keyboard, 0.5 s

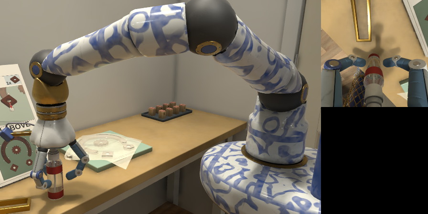R -223 343 616, -1 100 0, 24 0 97, 43, tips 0 -30 133, 25 15 132, -26 15 133. Base. Camera 383, 1 26 97, 100 -3 0

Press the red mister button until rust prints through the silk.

> r22 s1 x1
